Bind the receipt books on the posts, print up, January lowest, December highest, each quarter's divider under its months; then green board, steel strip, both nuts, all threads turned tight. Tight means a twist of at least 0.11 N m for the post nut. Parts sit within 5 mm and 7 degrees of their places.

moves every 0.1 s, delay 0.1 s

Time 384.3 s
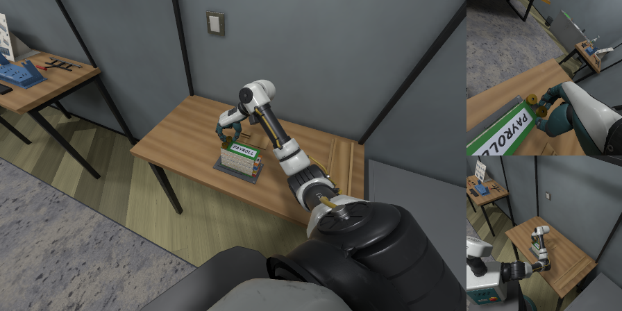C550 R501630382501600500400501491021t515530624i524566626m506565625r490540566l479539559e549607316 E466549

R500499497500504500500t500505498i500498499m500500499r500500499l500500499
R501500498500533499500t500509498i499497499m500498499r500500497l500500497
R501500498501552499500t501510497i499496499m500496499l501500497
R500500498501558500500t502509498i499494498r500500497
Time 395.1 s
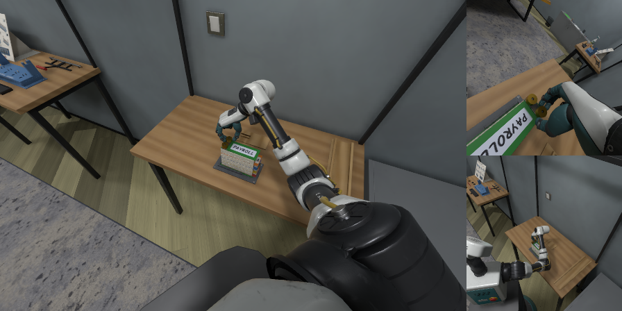C550 R501631382501600500400501491021t515530624i524566625m506564625r490540566l478539559e549607316 E466549

R500499497t500504499i500499500m500499500r500501499
Rt501508498i500498499m500498499r500500497l501500497
Rt501509498
R499500498500504499500t501506498r500500497
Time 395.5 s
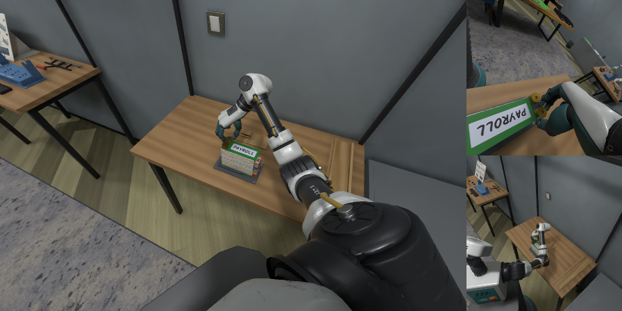C550 R501630381500600500403500477019t515531624i524565625m506563625r490540564l479539558e548606317 E466549

R499500498501523499500r500500497l501500498
R500500498501544499500t501507498i499497499m500497499l500500498
R501500497501556500500t501508498r500500497l500500498
R500500498501559500500t502509498i499496499m500497499r500500497l500500498
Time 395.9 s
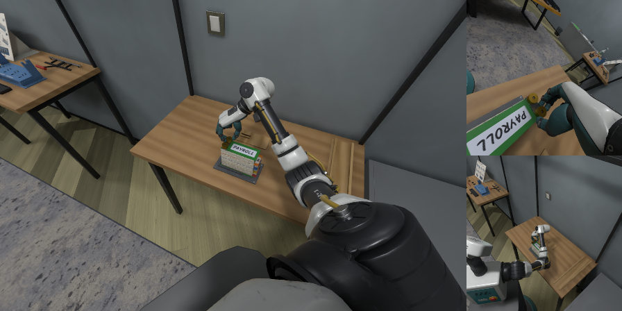C550 R501630381501600500401501516018t514531624i524565625m506563624r490540561l479539555e557611310 E466549

R500500498501558500500i499495499m500496499l500501498
R499500498501556500500i499494499r500501498l500501498
R499500498501555500500
R499500498501555499500i499495499
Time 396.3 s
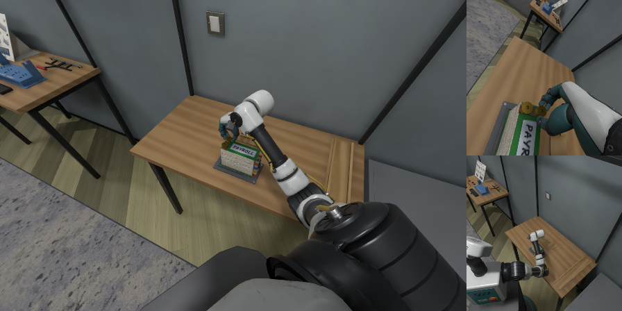C550 R501630381500600500442500581017t515532624i523564625m507563625r490540558l479540552e546622299 E466549

R499500498501541499500t501504499i500498499m500499499
R499500498500522499500t500500499i500501500m500501500r500499501l500500501
R500500499500493499500t500498500i500503500m500503500
R500500499500467499500t501497500i500504500m500504500
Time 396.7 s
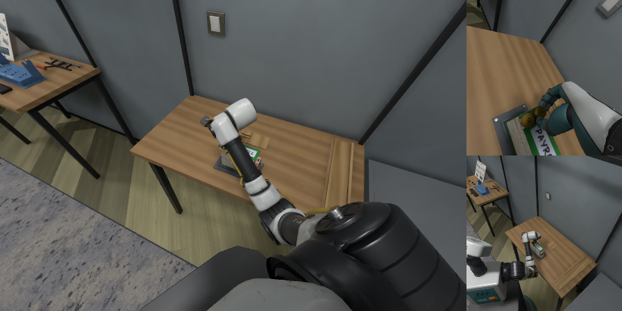C550 R501630381500600500484500599019t514530624i524565625m507563625r491540558l478540553e535625295 E466549

R500500499500450499500m500503500
R500500499500445500500t500498500i500499500m500502500
R499500499499444501500t500498500i500499500m500502500r500500502l501499502
R498500499499443501500t500498500i500500501r500500505l501498503
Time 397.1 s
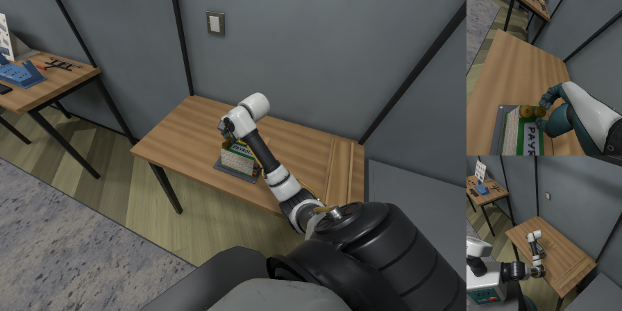C550 R501631381501600500427501568025t515528624i524568625m507567625r491540559l478540553e555616304 E466549

R498499499499441501500t500504501i500497501m500496501r499501507l500499506
R499499499500439501500t500503501i500496501m500496501l500500505
R499498498500448501500t500504500i500495499m500496500
R499499497500469501500t501502499i500497499m500500499r500500501
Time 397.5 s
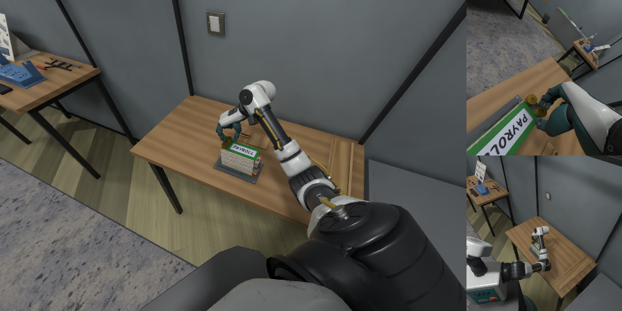C550 R501631382501600500400501495021t515529625i524566626m507565626r490540565l478539559e550607316 E466549

R500499497499497500500t501506498i499495498m499499499r500500498l500500499
R501500497500528500500t501507498m499498499r500500497l501500497
R501500498501549500500t501505499m500499500
R501500497501558500500m500499500r500500497l501501497
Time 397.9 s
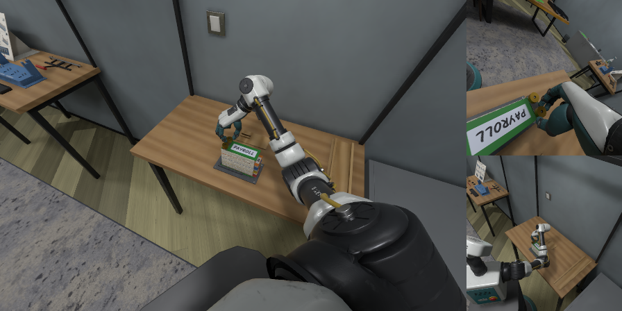C550 R501630381501600500400501502018t514531624i523565625m506564625r490540564l479539558e555610312 E466549

R500500498501558500500t502504499i500495499r500500497
R499500498501558500500t502505499m500497499l500500498
R498500498501557500500t502506498i499493498m500496498r500500497l500500498
R498500498501556500500t502508498l500500498
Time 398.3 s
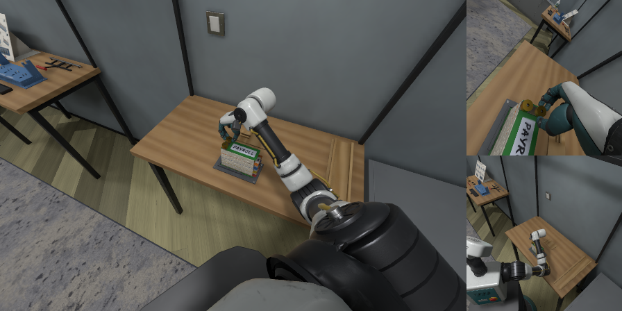C550 R501630381500600500431500573018t514531624i524565625m506563625r490540561l479540555e550620300 E466549

R499500498501551500500t502507498i499495499m500498499
R499500498501536499500t501503500i500499500m500500501r500500501l500500501
R499499498500515499500t500499500i500502500m500502501
R499500499500485499500t500497500i500504500m500504500
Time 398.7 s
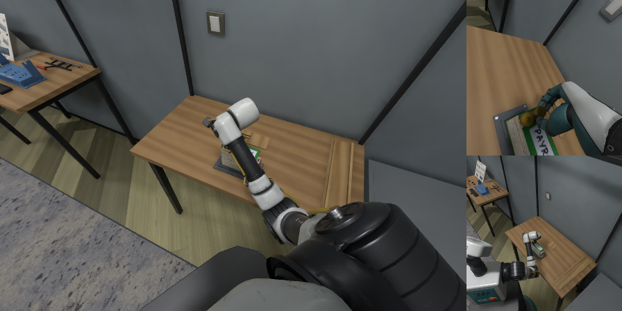C550 R501630381500600500483500599018t514530624i524564625m506563625r490540560l478540554e534625295 E466549

R499500500500461499500t500497500i500504500m500504500
R500500499500448500500
R499500499500445500500t501498500r500500502l501500501
R499500499499444500500t501498500m500501500l500500502
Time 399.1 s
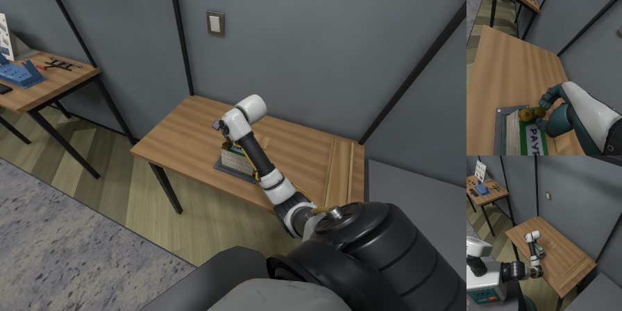C550 R501630381501600500437501578025t514528624i524569625m506567625r490540560l478540555e552619302 E466549

R498500499499442501500t501501500i500498500m500500501r500500505l501499504
R498499499499440501500t501504500i500495500m500496500l500499504
R498499499499440501500i500495500
R498498498500453502500t501500500i499499500m500499500l500500501
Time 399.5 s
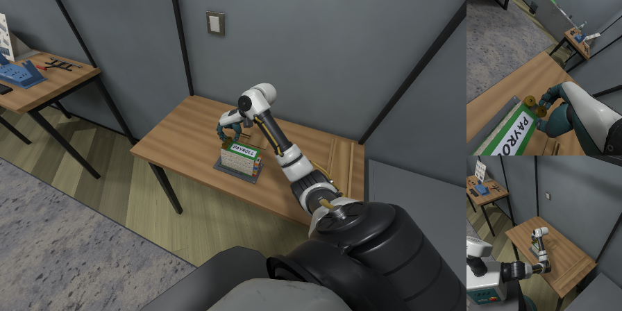C550 R501631382502600500400502509022t515529624i524566626m506565625r490540565l478539559e552608314 E466549

R498499497500476502500t500503499i499498499m500500499r500500499l501500499
R501500497500507500500t500508498i499496499m500498499r500500497l501500497
R502500498500536499500t500507498i500497499m500498499
R501500498500553499500t501508498i500496499m500497499r500500497l501500497
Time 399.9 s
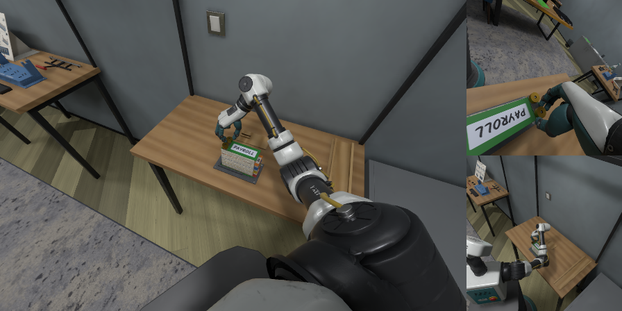C550 R501630381501600500401501489019t514530624i523565625m506564624r490540564l479539558e553608314 E466549

R500500497501558500500t502508498i499494498m500496499r500500497l501500498
R499500498501558500500i499493498l501501498
R499500498501557500500t503508498r500500497l500500498
R499500498501556500500l500500498
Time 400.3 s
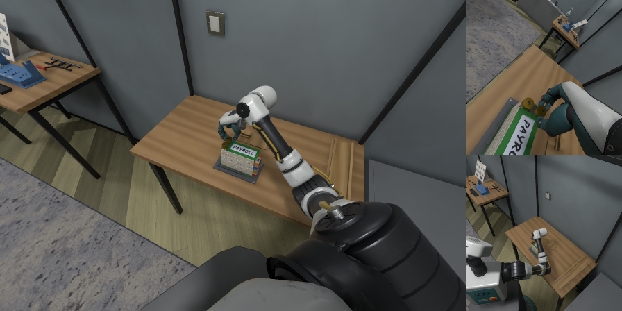C550 R501630381501600499422501563018t514531623i524565625m506563624r490540561l479540555e553618303 E466549

R499500498501555500500t503509498r500501497l500500498
R498500498501548499500t501505499i499496499m500498499r500500499
R498500498501531499500t500501500i500499500m500501500r500500501l500500501
R499500498501506499500t501499500i500502500m500503500
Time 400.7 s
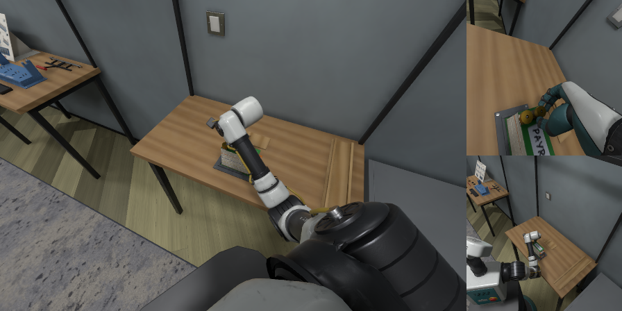C550 R501630381500600500480500598018t513530624i524564625m506562624r490540558l479540553e534625295 E466549

R500500499500477499500t501497500i500504500m500504500
R500500500500456499500i500503500
R500500499500447500500i500501500
R499500499499445500500m500501501r500500501l501500501
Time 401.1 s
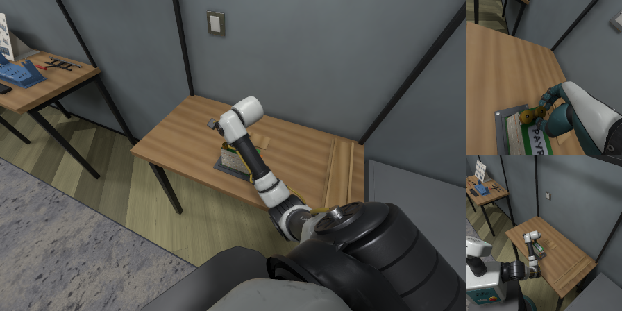C550 R501630381501600500448501585024t514528624i524568625m506566624r490540560l479539554e549620300 E466549

R498500499499443500500t500499500i499500500m500502501r500500502l500500502
R498499499499442501500t501504500i499496500m500497501r500500506l500500505
R498499499499440501500
R498499499499442502500i500496500m500496500
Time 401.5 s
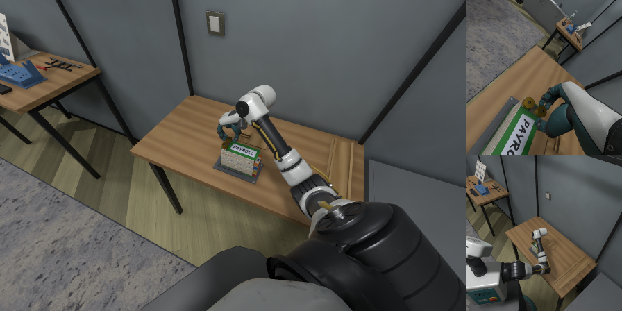C550 R501631381502600500403502524022t515529624i523566625m506566625r491540564l479539558e554610312 E466549

R498498498500460502500t501500500i500499500m500500499
R499499497500482501500t500504499i500497499m500499499r500501499l500500499
Rt500508498i500496499m500498499r500500497l501500497
Rt500507498
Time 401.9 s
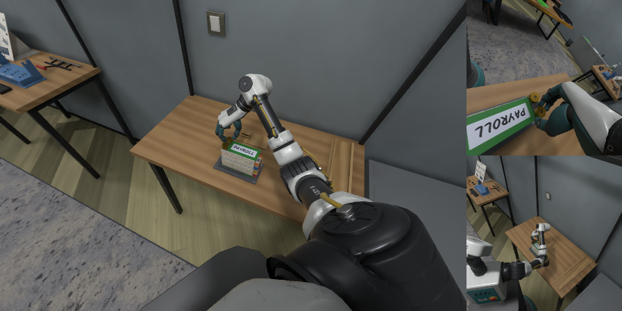C550 R501630381500600500403500477020t515530624i524565625m506563624r490540565l478539559e548606317 E466549

Rt500504499i500498499m500499500r500500497
R500500498500508500500t501505499i499497499m500498499r500500497l500500498
R500500498500522500500t501506499i499496499m500497499l500500498
R501500498501535500500r499500497l500500498
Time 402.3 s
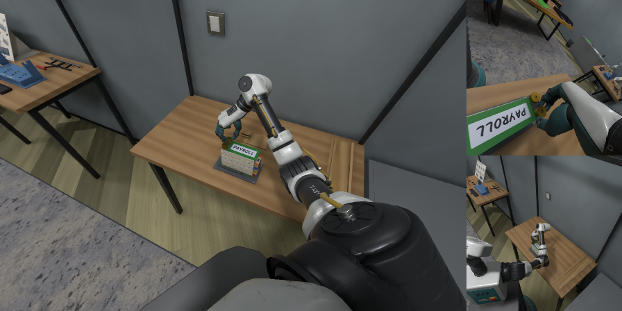C550 R501630381500600500401500484018t515531624i524565625m506563624r491540561l479539556e551607315 E466549

R501500498501540500500r499500497l500501498
R501500498500541500500t503507498i499495499l500501498
R500500498500541500500t503507498i499494499m500496499r500501498l500501498
R500500497501535500500t502504499i499497499m500497499l500500499
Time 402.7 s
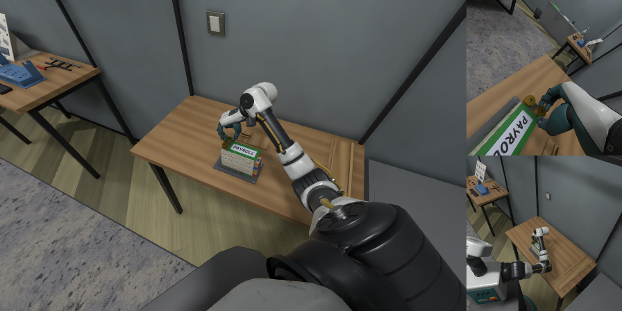C550 R501630382500600500407500538017t514532624i524565625m506563625r490540558l478540553e558613307 E466549

R499500497501522500500t501500500i500499500m500501500r500500501l500499501
R499501498500503499500t501498500i500502499m500503500
R499501498500480499500t501496500i500503500m500505500
R499500498500464499500t501497500
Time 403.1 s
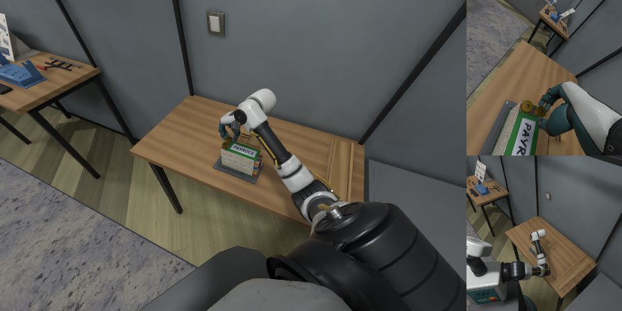C550 R501630381500600500417500556021t513530624i524567625m506564624r490540559l478540553e557614306 E466549

R499500498500458500500i500501500m500502500
R499499499499457500500t502503501i500495500m500497501r500500507l501500506
R499500499499457500500
R498499498500465501500i500495500m500496500
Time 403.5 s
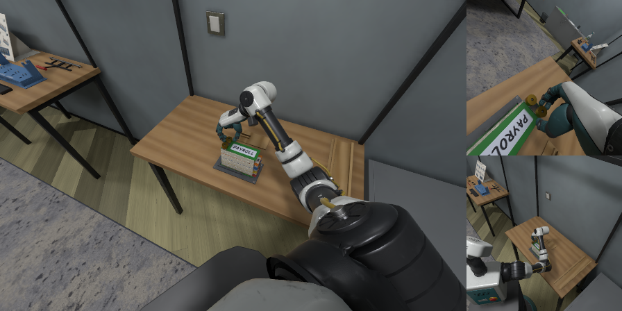C550 R501630381501600500400501503022t514529624i524566626m506565625r490540563l479539557e552608315 E466549

R499500497500480501500t500502499i499499499m500500499l500500501
Rt500507498i499499499m500499499r500500498l500500499
Rt500511497i499498499m500498499r500500497l500500497
Rt500510497m500497499l501500497
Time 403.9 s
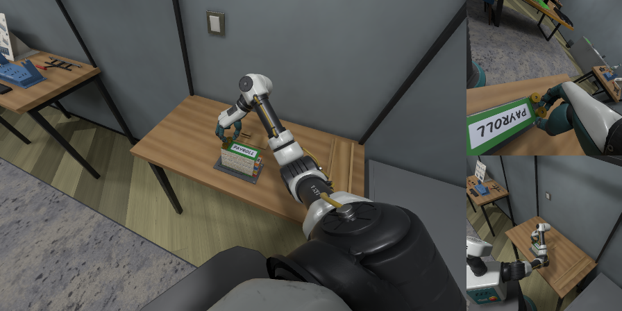C550 R501630381500600500403500477019t515531624i523565625m506564625r490540565l479539559e549606317 E466549

R499500498500503499500t501512496i499494499m500494498r500500497
R499500498501520499500t501519493i499490497m500490496r500500497l501501498
R500500498501537500500t502523491i499488496m499488495l501500498
R500499498501532501500t503525491r500500497l500500498
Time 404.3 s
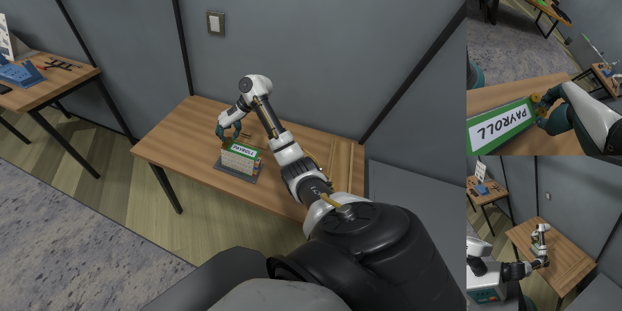C550 R501630381501600500400501494016t514532624i524563625m506563624r490540561l479540555e554609313 E466549

R500499498500516501500i498490497l500500498
Rt508523491m500488495r500501497l500500498
Ri497490497l500501498
hold
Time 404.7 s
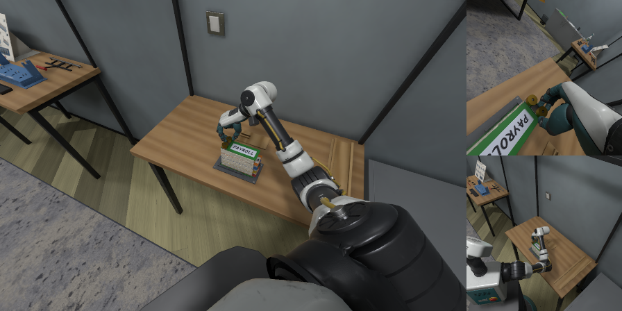C550 R501630381500600500401500516015t511534623i525563625m506563624r490540558l479540553e556610311 E466549

R499500499501506499500
R499500499501520499500t509523491i497489496r500501499l500501499
R499500498500526500500
R499499498500517500500
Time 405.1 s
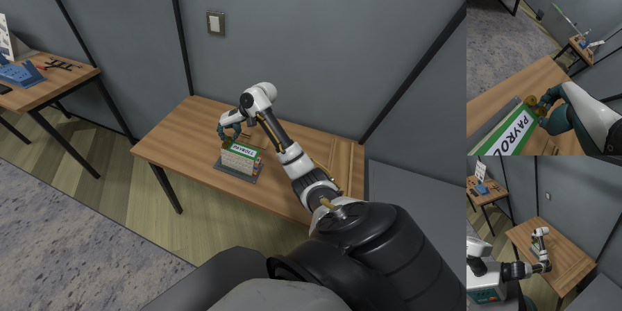C550 R501630381500600500405500532015t511533623i525563625m506563624r490541557l478541552e558612308 E466549

Ri497488496m500489496r499501499
hold
hold
R500500498500510500500t510523491m499491496r500501499
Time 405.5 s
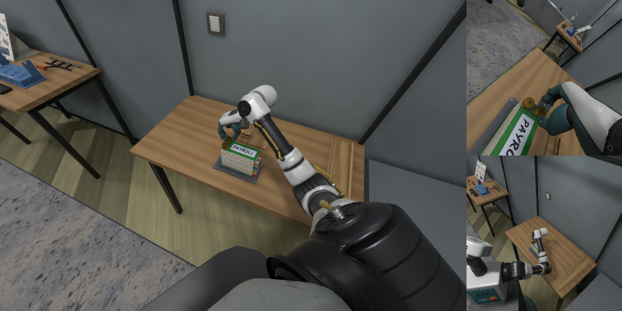C550 R501630381500600500409500541015t512533623i524563625m506562624r490542556l478542551e557613307 E466549

R500500498500519500500
R499500497501516500500
R499500497
Rt510523491i498486495m500495498
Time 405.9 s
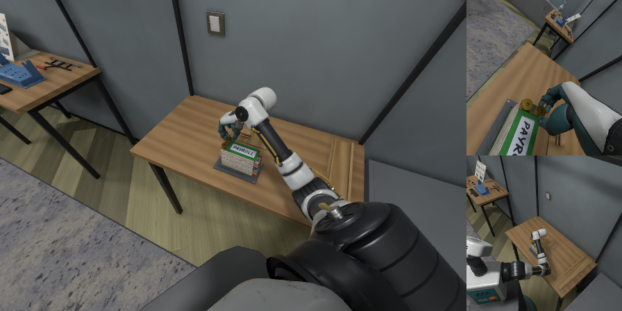C550 R501630381500600500417500556013t512534623i524564625m505559623r490543556l478542551e557615304 E466549

hold
hold
R499500498500510500500
R499500498500518500500t511522491i496485495m500496499
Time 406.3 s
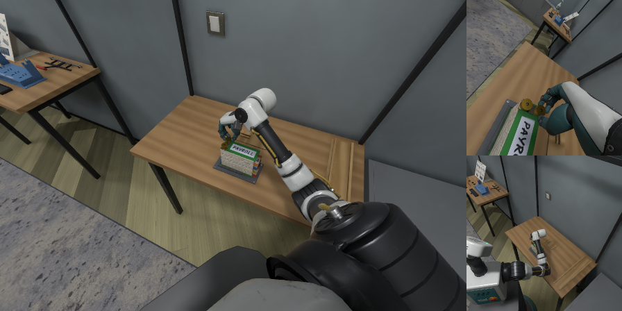C550 R501630381500600500420500560012t512535623i525565625m505558623r490543556l478542551e556616304 E466549

R498500497500515500500
R498500498500507499500
hold
hold
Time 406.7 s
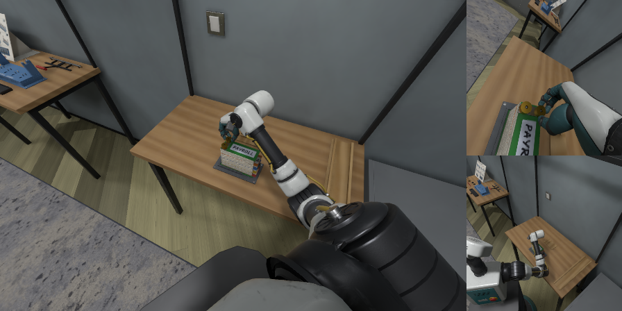C550 R501630381501600500428500570012t512535623i524565625m505558623r490543556l478542551e554618302 E466549

Rt513523491i497484495
R499500498500506500500
R499500498500515500500
R498500497500517500500
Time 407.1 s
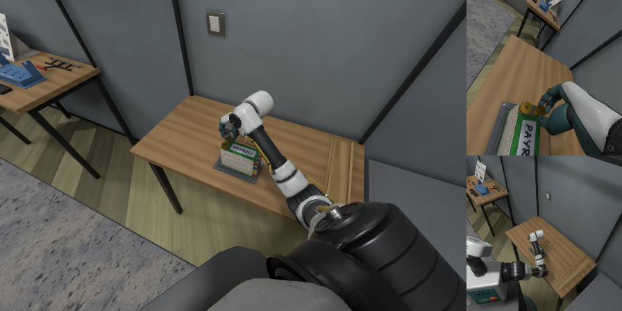C550 R501630381500600500434500576012t512535623i525565625m505558623r490543556l478542551e552619301 E466549

R498500497500511500500t514522491i496483494
hold
Rt511520491m500497498
hold
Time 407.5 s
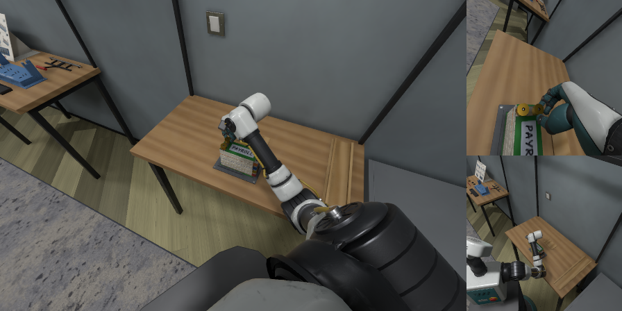C550 R501630381500600500442500581009t517536623i523565625m505554622r490543556l478542551e549621300 E466549

Rt506515494i499488496m500499499
Rt502505499i500496499m500501501
Rt500499500i500501500m500503501
Rt500497500i500504500m500505501
Rt501496500i500506500m500506501
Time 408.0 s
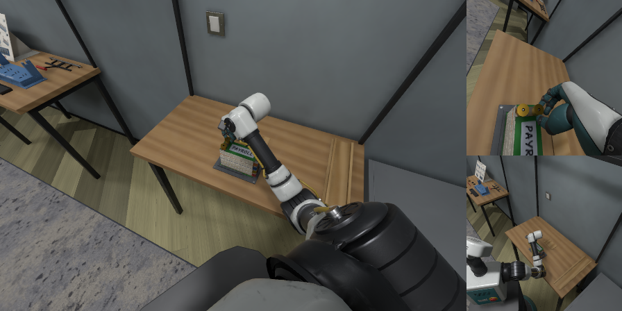C550 R501630381500600500442500582012t515533624i523566625m505555622r490543556l478542551e549621300 E466549

Rt501493500i500506500m500510502r500498504l500499501
Rt501493501i500503500m501510503r500499504l501498505
Ri500498500m501509503r500498507l500499504
Rt499498501m501505502r500499505l500499503
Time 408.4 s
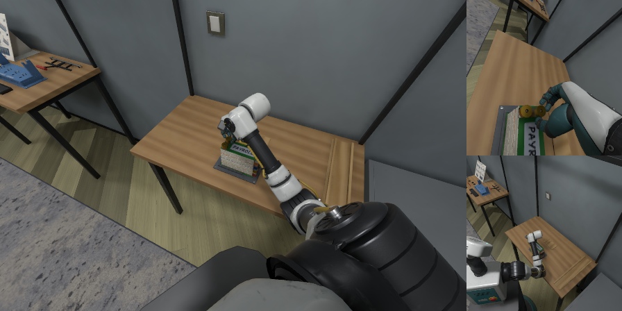C550 R501630381500600500442500582028t516526624i523572625m506566624r490541559l478540554e549621300 E466549

Rt499500500m500501500r500500504l500500502
Rr500500502
Rr500500502l501500502
Rr500500502
Rr500500502l500500502
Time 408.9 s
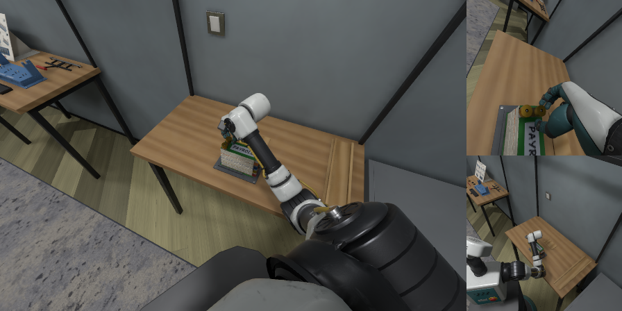C550 R501630381500600500442500582029t515525624i523569625m506568625r490541565l479540558e549621300 E466549

R499496498l500500502
R499488498
R498477496
R496466493
R492463485t500488500i501512500m500512500
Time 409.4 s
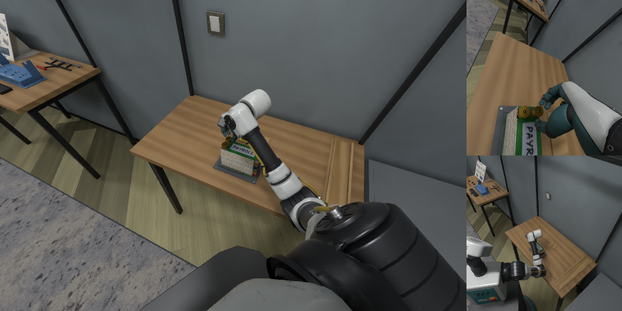C550 R501624380500600500442500582029t515525624i523569625m506568625r490541566l478540559e548619303 E466549

R488465476t500479500i500521500m500521500
R487474472
R488481476
R492489485i500503500
